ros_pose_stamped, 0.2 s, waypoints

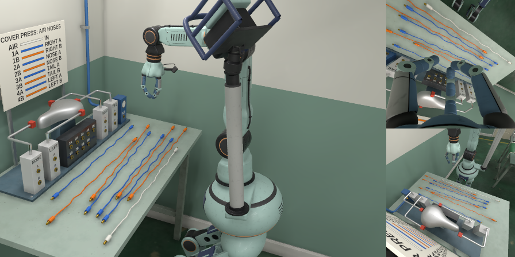R 343 -44 348, 0 0 -100, 0 100 0, 18, tips 0 -34 146, 7 4 147, -7 4 147. Base. Camera -206 1296 919, 23 -87 -44, -95 -30 10
pose: {position: {x: 0.3428, y: -0.0444, z: 0.3485}, orientation: {x: 0.000, y: -1.000, z: 0.000, w: 0.002}}
gripper: {position: 0.0180}
thumb: {thumb_x: 0.0000, thumb_y: -0.0340, thumb_z: 0.1464}
index: {index_x: 0.0075, index_y: 0.0041, index_z: 0.1466}
middle: {middle_x: -0.0075, middle_y: 0.0041, middle_z: 0.1466}
base: {forward: 0.0000, left: 0.0000, turn_left: 0.000}

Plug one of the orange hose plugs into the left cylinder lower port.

pose: {position: {x: 0.3428, y: -0.0444, z: 0.3280}, orientation: {x: 0.000, y: -1.000, z: 0.000, w: 0.002}}
gripper: {position: 0.0172}
thumb: {thumb_x: 0.0000, thumb_y: -0.0342, thumb_z: 0.1464}
index: {index_x: 0.0065, index_y: 0.0042, index_z: 0.1467}
middle: {middle_x: -0.0065, middle_y: 0.0042, middle_z: 0.1467}
base: {forward: -0.0002, left: 0.0000, turn_left: 0.000}
